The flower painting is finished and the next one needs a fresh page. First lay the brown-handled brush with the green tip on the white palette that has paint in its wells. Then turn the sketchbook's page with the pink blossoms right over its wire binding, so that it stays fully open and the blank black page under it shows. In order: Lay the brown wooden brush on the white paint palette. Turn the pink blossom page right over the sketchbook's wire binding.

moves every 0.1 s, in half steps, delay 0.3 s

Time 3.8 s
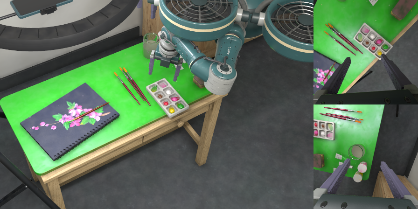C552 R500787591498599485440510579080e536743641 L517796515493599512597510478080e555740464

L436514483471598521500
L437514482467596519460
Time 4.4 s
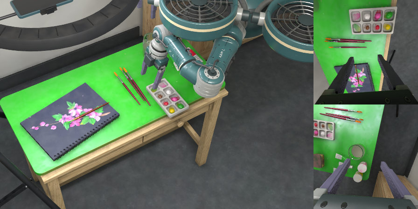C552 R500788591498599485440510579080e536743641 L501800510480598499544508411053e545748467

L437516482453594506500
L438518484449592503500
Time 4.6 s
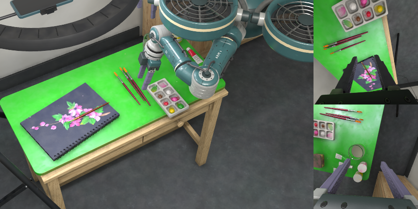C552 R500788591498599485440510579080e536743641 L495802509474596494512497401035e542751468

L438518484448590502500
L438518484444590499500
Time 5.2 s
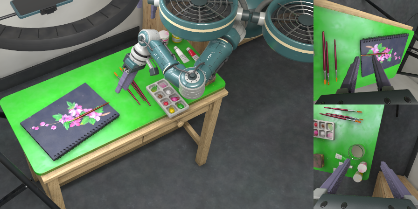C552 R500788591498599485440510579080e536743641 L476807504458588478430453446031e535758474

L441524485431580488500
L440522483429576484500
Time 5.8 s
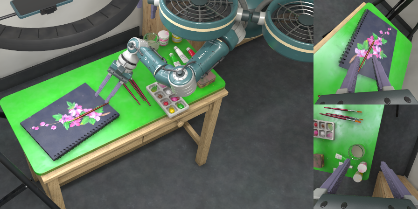C552 R500788591498599485440510579080e536743641 L458814499444574462420464548031e528763481

hold
hold
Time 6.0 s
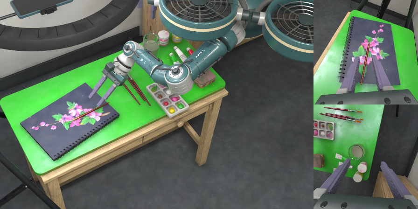C552 R500788591498599485440510579080e536743641 L452816498440568457432486572031e526764485

L500500500
hold
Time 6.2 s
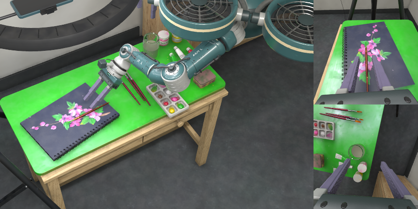C552 R500788591498599485440510579080e536743641 L449817497438565456442500581031e525764486

L495514496
L487538489
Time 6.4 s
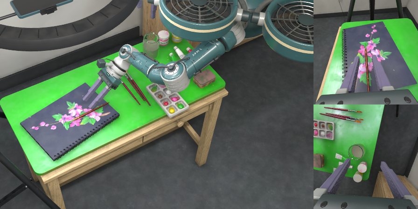C552 R500788591498599485440510579080e536743641 L449817497438565456442500582031e525764486

L482552485498500501500
L484548488
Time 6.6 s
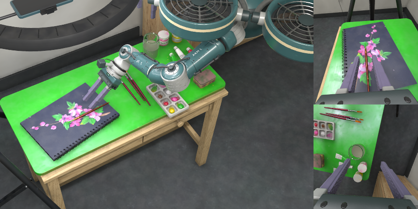C552 R500788591498599485440510579080e536743641 L449818497438565456442500582031e525765486

L492538493
L496528497
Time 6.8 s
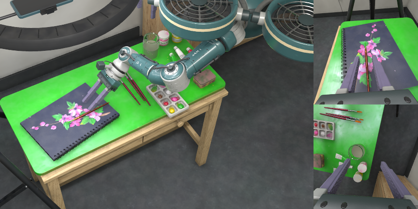C552 R500788591498599485440510579080e536743641 L447822495438565456442500581031e524767488

L500518500
L500508500
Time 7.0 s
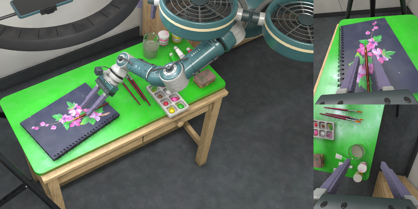C552 R500788591498599485440510579080e536743641 L446827494438564455442500582031e524769489

hold
hold
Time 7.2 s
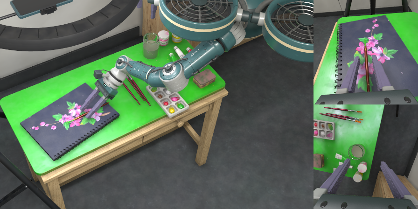C552 R500788591498599485440510579080e536743641 L446829494438564455442500582031e524769490

hold
L503502501502498499475
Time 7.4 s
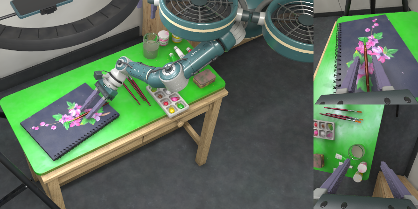C552 R500788591498599485440510579080e536743641 L445829494437564455442500582031e524770490

hold
hold
hold
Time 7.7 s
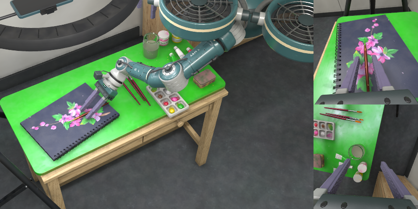C552 R500788591498599485440510579080e536743641 L445829494437564455442500581031e524770490

hold
hold
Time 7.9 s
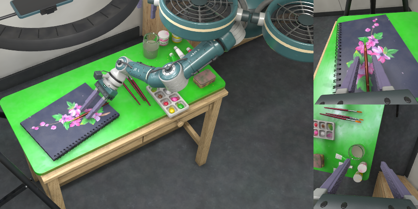C552 R500788591498599485440510579080e536743641 L445829494438564455442500581026e524770490

hold
hold
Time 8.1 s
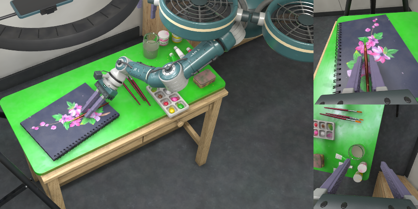C552 R500788591498599485440510579080e536743641 L445829494438564455442500581008e524770490

L502500499500500500497
hold
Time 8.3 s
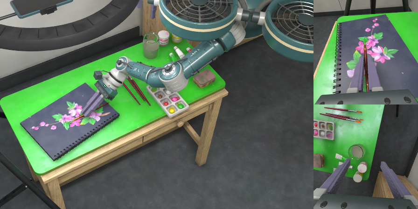C552 R500788591498599485440510579080e536743641 L445829494438564455442500581008e524770490

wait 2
L504470503499502498500
L512442505499506498500
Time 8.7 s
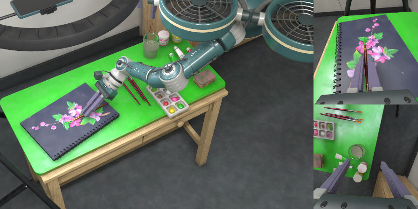C552 R500788591498599485440510579080e536743641 L446829494437564455442500581007e524769490

L536440514500522500500
L564462524500538500500
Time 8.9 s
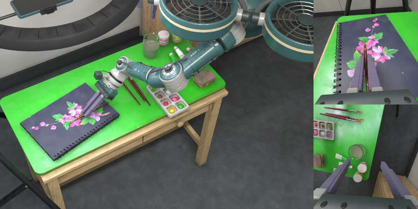C552 R500788591498599485440510579080e536743641 L446829494438564455442500581007e524769489

L584486531500548500500
L593502535500552500500
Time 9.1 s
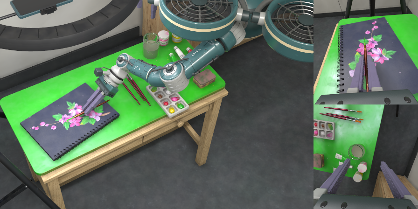C552 R500788591498599485440510579080e536743641 L447822495436564457444500583007e527765484

L592508538502554499500
L593508540501554497500
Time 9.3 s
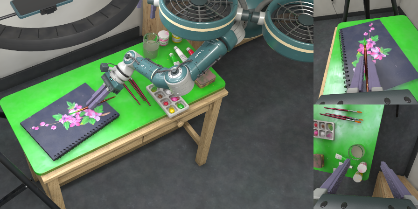C552 R500788591498599485440511579080e536743641 L455819497430564467457500590007e533762476

L595508539499556498500
L594508537500554500500
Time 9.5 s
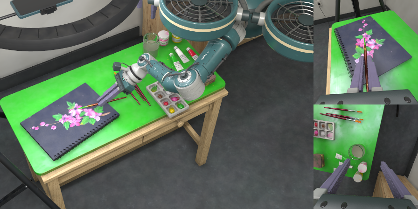C552 R500788591498599485440511579080e536743641 L464819501425564480474500597007e540758471

L595508539502556499500
L593508540502556499500
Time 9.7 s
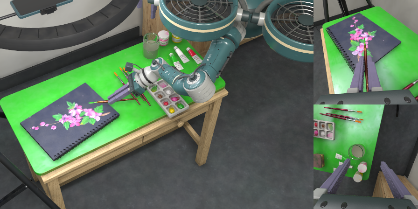C552 R500788591498599485440511579080e536743641 L473820505423564494493500600007e547753467

L595508539499556498500e549462489
L595508539499554498500
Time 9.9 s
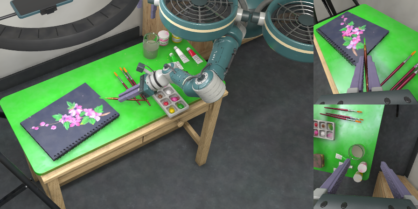C552 R500788591498599485440511579080e536743641 L482820508423564508511501599007e553748464

L592506538502554499500
L594508537502554499500
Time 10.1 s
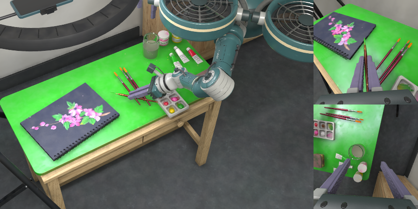C552 R500788591498599485440511579080e536743641 L492821512426564523530500595007e558744463

L588508534501550497500
L576508529499544498500
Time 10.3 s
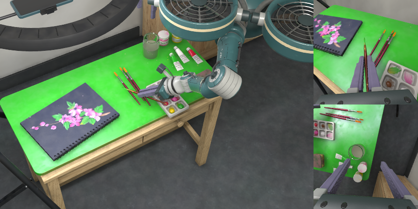C552 R500788591498599485440511579080e536743641 L501821516432564536547501588007e562741462

L561506523499536498500
L536506514499522498500
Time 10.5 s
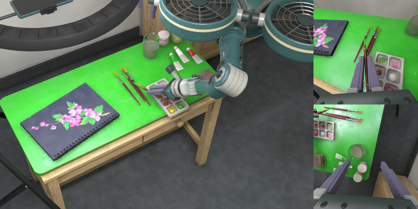C552 R500788591498599485440511579080e536743641 L510822519439564548562501578007e566739462

hold
L502502503
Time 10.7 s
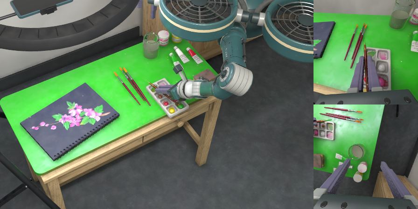C552 R500788591498599485440511579080e536743641 L517822522447564556573501568007e568739462

hold
hold
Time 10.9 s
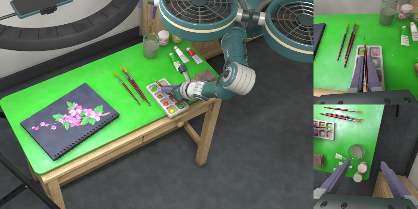C552 R500788591498599485440511579080e536743641 L520823523451565558577501564007e568739462

L502510499
L501524497
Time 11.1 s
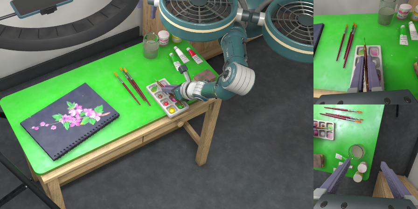C552 R500788591498599485440510579080e536743641 L520823523451565559577500564007e568739462

L501528497
L501520497
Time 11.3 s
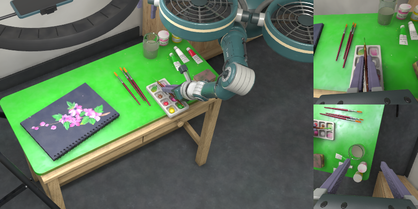C552 R500788591498599485440510579080e536743641 L520824523451565559577500564007e567739462

L502514499
L502512499
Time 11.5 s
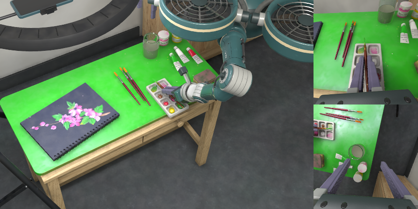C552 R500788591498599485440510579080e536743641 L521827523451564559577500564007e565741462

L500508500
hold
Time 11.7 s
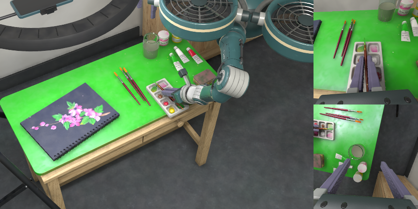C552 R500788591498599485440510579080e536743641 L521828523451564559577500564007e564742462

hold
L500500500500500500517
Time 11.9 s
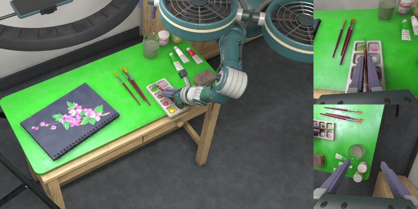C552 R500788591498599485440510579080e536743641 L521829523451565559577500564007e563743462

hold
hold
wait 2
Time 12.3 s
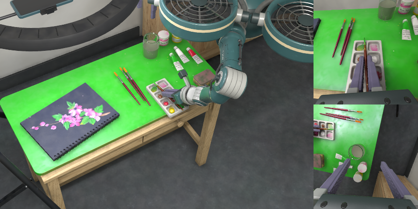C552 R500788591498599485440510579080e536743641 L521829523451565559577500564007e563743462

hold
hold
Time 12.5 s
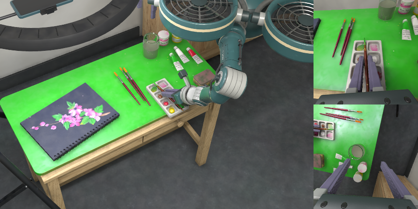C552 R500788591498599485440510579080e536743641 L521829523451565559577500564019e563743462

hold
L483472498498494501531
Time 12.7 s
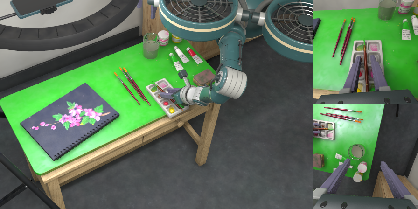C552 R500788591498599485440510579080e536743641 L521829523451565559577500564024e563743462

L466444501498486501500
L453448501497480502500
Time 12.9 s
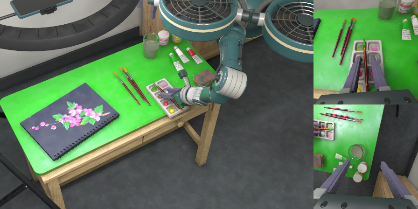C552 R500788591498599485440510579080e536743641 L521829523451565559577500564024e563743462

L449476503497478502500
L444494502494476501500
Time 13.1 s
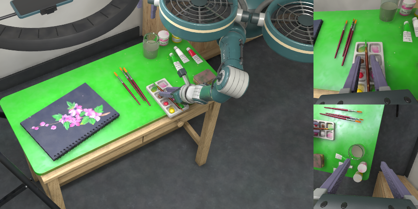C552 R500788591498599485440510579080e536743641 L517824523448565556574501567026e567740462

L439494502494474501500e453514506
Re502500499 L423492502492466502500e447528507
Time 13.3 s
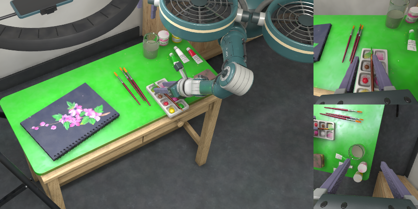C552 R500788591498599485440510579080e536743641 L512821523444565551569502572044e565739462

L404490501490458503500
L388490501488452502500
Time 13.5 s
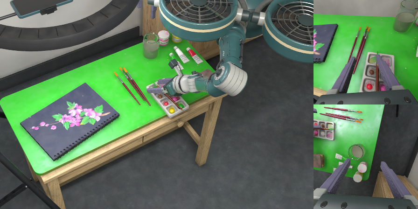C552 R500788591498599485440510579080e536743641 L506820523440566545562504578055e560740463

L384490501486450503500
L382494502486448503500
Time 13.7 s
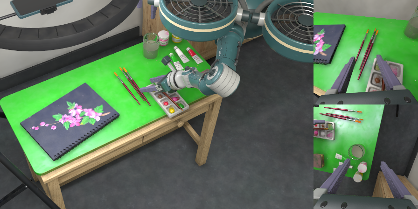C552 R500788591498599485440510579080e536743641 L497819524433567534551508586055e554745464

L384500501488448502500
L382506502489448504500
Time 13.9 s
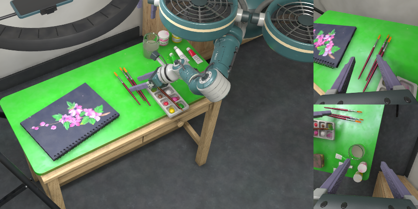C552 R500788591498599485440510579080e536743641 L485818524429567519536512593055e548755466

L383510504489450504500
L387512503487452505500
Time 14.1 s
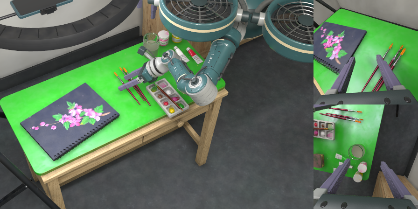C552 R500788591498599485440510579080e536743641 L474819524426568503519516597055e540765473

L394510502489454504500
L409508501490460506500
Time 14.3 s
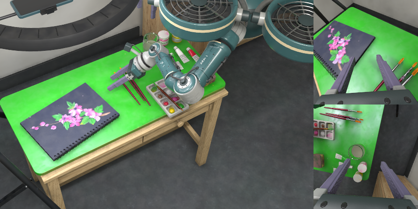C552 R500788591498599485440510579080e536743641 L462820524427567487502520598055e532772483

L425504501491468505500
L436502501491474505500
